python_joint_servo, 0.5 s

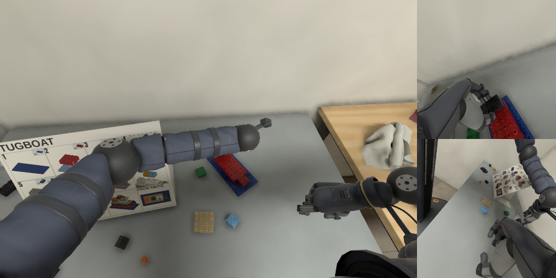R joints 37 104 -83 132 116 -28 -77, 245 -320 112, 0 0 -100, 27 96 0, 22, tips 17 21 106, 17 72 107, 6 43 74, -10 40 66, -21 39 59. L joints 63 -9 -94 69 28 -94 110, 527 -115 71, 3 0 -100, -89 -45 -3, 26, tips 16 -27 124, 24 -68 125, 5 -67 125, -10 -43 56, -22 -41 51. Torso joints 722. Base. Camera 124 -10 666, 60 -8 -79, -13 -99 0
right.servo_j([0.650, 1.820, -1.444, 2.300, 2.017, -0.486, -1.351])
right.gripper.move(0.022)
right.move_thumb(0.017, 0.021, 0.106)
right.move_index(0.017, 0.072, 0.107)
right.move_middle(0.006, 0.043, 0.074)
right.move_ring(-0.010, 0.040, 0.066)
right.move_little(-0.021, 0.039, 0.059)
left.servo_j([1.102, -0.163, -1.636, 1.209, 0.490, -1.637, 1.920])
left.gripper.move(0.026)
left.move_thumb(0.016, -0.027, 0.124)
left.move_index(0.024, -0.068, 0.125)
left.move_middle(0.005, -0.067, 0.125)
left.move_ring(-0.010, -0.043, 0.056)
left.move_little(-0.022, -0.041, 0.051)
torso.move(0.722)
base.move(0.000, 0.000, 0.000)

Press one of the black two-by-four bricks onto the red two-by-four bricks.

right.servo_j([0.651, 1.823, -1.442, 2.303, 2.018, -0.489, -1.349])
right.gripper.move(0.023)
right.move_thumb(0.017, 0.020, 0.106)
right.move_middle(0.006, 0.044, 0.074)
left.servo_j([1.057, -0.166, -1.618, 1.184, 0.436, -1.622, 1.906])
left.gripper.move(0.011)
left.move_thumb(0.017, -0.055, 0.114)
left.move_index(0.022, -0.053, 0.121)
left.move_middle(0.005, -0.052, 0.118)
left.move_little(-0.021, -0.041, 0.051)
torso.move(0.721)
